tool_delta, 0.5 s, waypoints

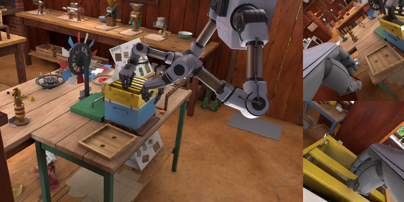R -86 705 1529, -4 100 -9, -43 -10 -90, 13, tips 15 33 124, 22 61 125, 5 61 125, -12 43 56, -28 40 51. L 43 554 1088, -9 100 4, 89 10 -44, 23, tips 15 -28 125, 22 -66 125, 5 -65 125, -11 -40 66, -27 -38 60. Base. Camera 962, 4 46 89, 100 -8 0

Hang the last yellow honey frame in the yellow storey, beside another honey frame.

R500500500500500500506t500497500i500503500m500503500r500500500l500499500 Lt500500500i500500500r500500500l500500500
